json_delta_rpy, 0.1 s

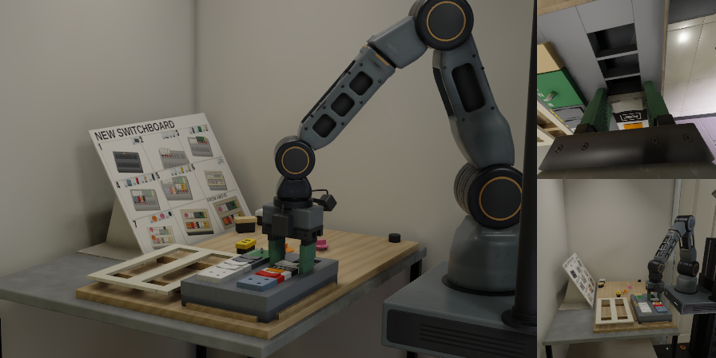R 355 189 73, 0 1 -100, -100 0 0, 48. Base. Camera -374 1537 504, 49 -85 -18, -86 -50 1

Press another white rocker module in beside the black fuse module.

{"arm": {"position": {"x": 1.2, "y": -0.4, "z": 1.0}, "grip": 0.41}}
